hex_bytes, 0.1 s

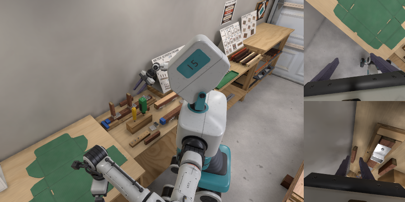R -131 917 1221, -62 77 -17, 63 35 -69, 39. L -184 779 339, 0 100 0, -2 0 100, 128. Base. Camera 1020, 0 64 77, 100 1 0

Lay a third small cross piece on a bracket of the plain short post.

7FE7FD843800800800B20800800800800800800000800800800
